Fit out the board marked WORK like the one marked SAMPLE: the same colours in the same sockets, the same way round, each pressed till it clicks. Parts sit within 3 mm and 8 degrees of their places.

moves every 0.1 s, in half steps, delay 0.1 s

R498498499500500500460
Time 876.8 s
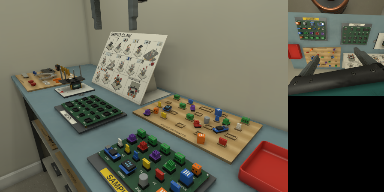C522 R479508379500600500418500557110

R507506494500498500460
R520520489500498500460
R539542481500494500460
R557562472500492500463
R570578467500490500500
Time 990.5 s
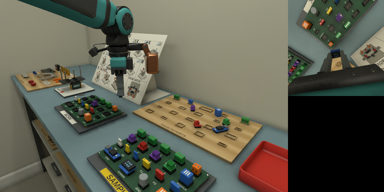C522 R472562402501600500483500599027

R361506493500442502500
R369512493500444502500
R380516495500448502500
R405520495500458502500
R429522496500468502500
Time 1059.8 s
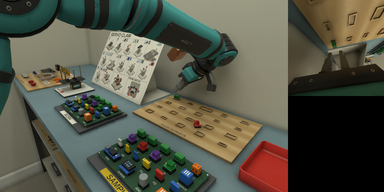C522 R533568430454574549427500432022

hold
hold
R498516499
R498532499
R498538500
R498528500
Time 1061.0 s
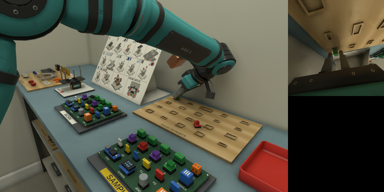C522 R533575430454574549427500432022

hold
hold
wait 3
R498492500
R498468500
R493442497
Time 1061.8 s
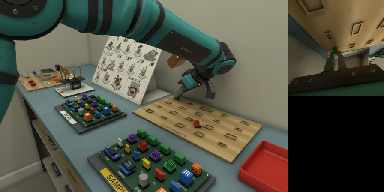C522 R533573430454574549427499432012

R477432479
R453438457
R428452437
R410464431
R394476434500502500500
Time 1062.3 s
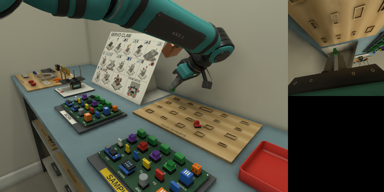C522 R523562421455574550426500432012

R386484444
R380488460
R375492474
R373494492
R372496507500502500500
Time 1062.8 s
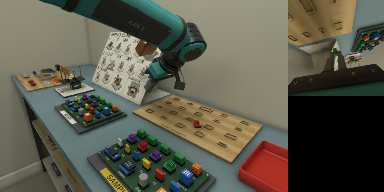C522 R497560413455574550426500433012

R375498521
R376498531
R378498541
R379500546500500500500
R383502552
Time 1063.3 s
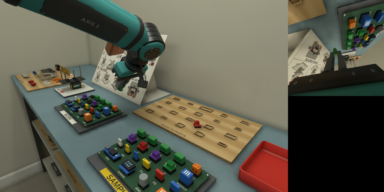C522 R470560420456575550425500434012

R385506553500502500500
R393510552
R402516545
R422520537
R442520526
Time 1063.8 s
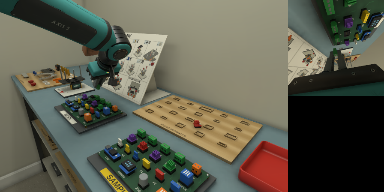C522 R447564430457575550424500435012

R466514514
hold
hold
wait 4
R501498498
hold
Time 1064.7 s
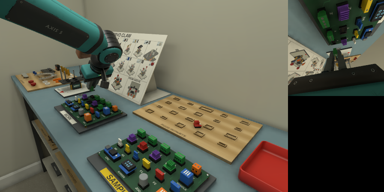C522 R443566432456575550424500435012

hold
hold
R500514498
R500528498
R500536498
R500530498
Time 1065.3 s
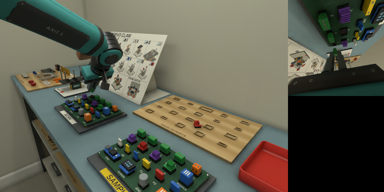C522 R444569432456574550424500435012

R498524499
R498520500
R497520503
R495522505
hold
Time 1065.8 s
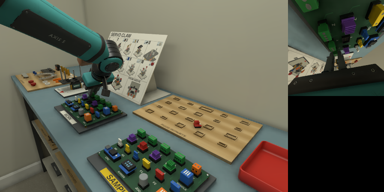C522 R444573432456574551424500435012

R495520505
R499508502
R500498500
R500494498
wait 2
R500494500500500500510
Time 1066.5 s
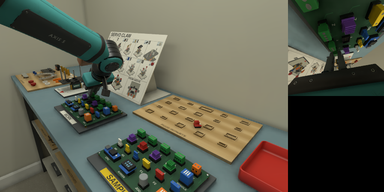C522 R444573432456574551424500435012

hold
hold
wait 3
R500494498
R500480498
R503462495
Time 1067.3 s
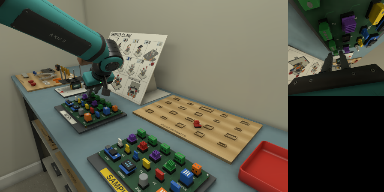C522 R444572432456574550424500435022

R528454479491504498500
R559456462483510498500
R592468444476516495500
R608478434472520494500
R618490425472520492500
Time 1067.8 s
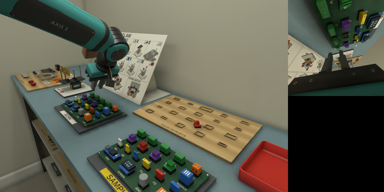C522 R455564425460580546420495440022

R620496425470522493500
R622500424472522492500
R622500424471522490500
R622502424471522490500
R622500424473524488500
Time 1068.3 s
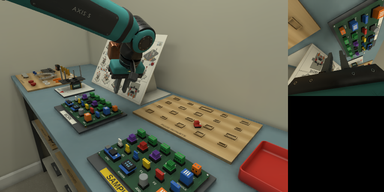C522 R481563409471590533411488455022

R622502424473524488500
R622500424472524486500
R622502424474524485500
R622502424474524485500
R622504424476524485500
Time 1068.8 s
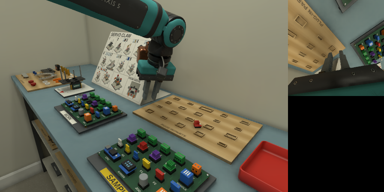C522 R511564392485597517403490477022

R620508425476524485500
R615514428478524485500
R602520435480522484500
R582524448484518485500
R559526462487514489500
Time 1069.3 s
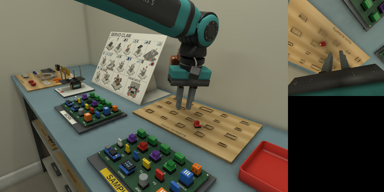C522 R533567378496600504400496494022

R534516478
hold
R501500498
hold
hold
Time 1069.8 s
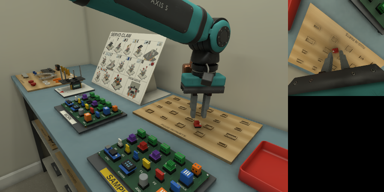C522 R539570374500600500400500498022

hold
hold
R496498501
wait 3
R498510500
R498524500
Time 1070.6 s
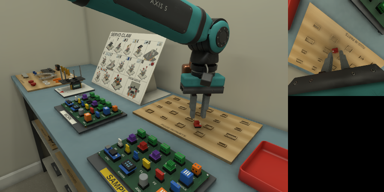C522 R539570375500600500400500498022

R498530500
R498526499
hold
R496504499
hold
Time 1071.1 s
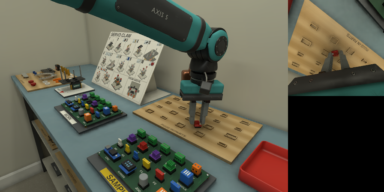C522 R539576374500600500400500498022

hold
R498496500500500500478
hold
hold
hold
hold
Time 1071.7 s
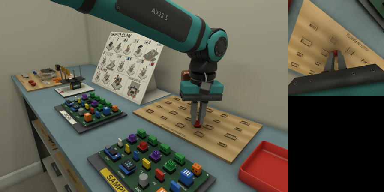C522 R539576375500600500400500498012

hold
R498482499
R498454499
R483434506500488498500
R457430518500466500500
R425442532500444500500
R401456543500430500500
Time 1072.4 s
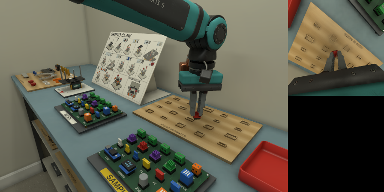C522 R535566376500600500401500486012

R386472549500422500500
R379484553500420500500
R377492553500418502500
R377494553500418502500
R377496555500418502500
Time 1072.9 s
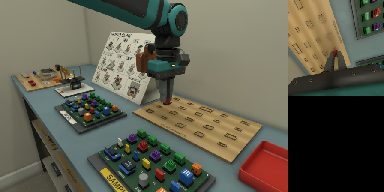C522 R511561387501600500426501433012

R377498555500420502500
R377500555500420502500
R377500553500420502500
R375498554500418502500
R375498554500418502500
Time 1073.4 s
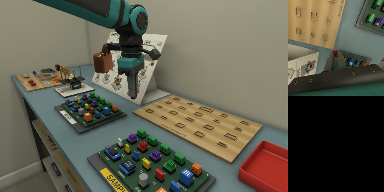C522 R481561401501600500484500401012

R377502553500418502500
R377504553500418502500
R383510552500420500500
R389516550500426500500
R405522543500436502500
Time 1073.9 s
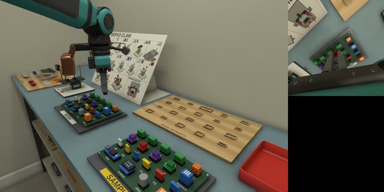C522 R458562411501600500539500408012

R425524532500448502500
R451520520500464502500
hold
hold
hold
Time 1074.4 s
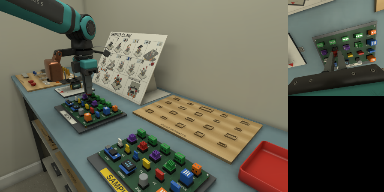C522 R445566417500600500565500424012

hold
hold
hold
R501498498
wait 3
R500512498
R500528498
R500534498
R500530498
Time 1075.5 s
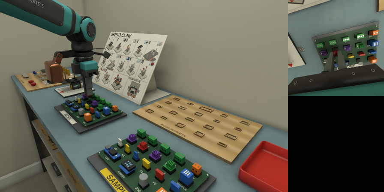C522 R445570417500600500565500424012

R500524498
R500524498
R500524498
R500526498
R500526498
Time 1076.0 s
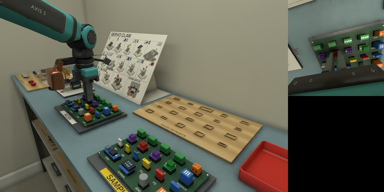C522 R445573417500600501565500424012

R500524498
R500510498
R500496498
R500492498
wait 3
R500492498500500500523
hold
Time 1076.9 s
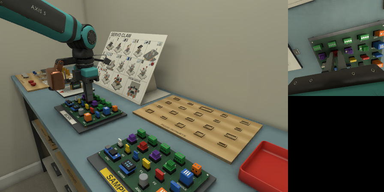C522 R445574417500600500565500424012

hold
hold
hold
hold
R500486498
R500468498
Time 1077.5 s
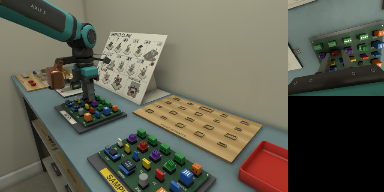C522 R445572417500600500565500424035

R500444498
R499422496
R501404494
R500392490
R500386484
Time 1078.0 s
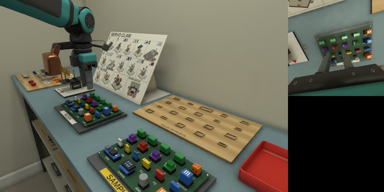C522 R445553416500600500565500424035

R500382473
R498398457
R498426437
R497458427
R498480431
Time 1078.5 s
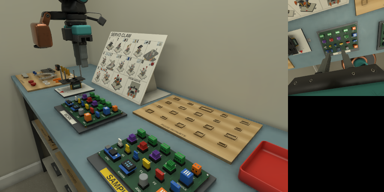C522 R445537406500600500565500424035

R498494449
hold
hold
hold
hold
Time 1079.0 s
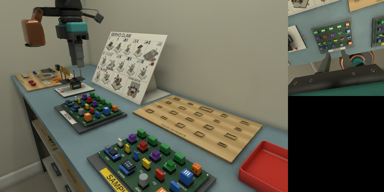C522 R445536400500600500565500424035

hold
R499498496
hold
hold
hold
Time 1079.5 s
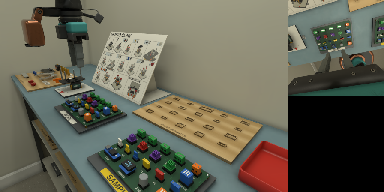C522 R445536400500600500565500424035

hold
hold
hold
hold
hold
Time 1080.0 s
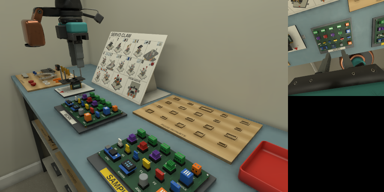C522 R445536400500600500565500424035

done
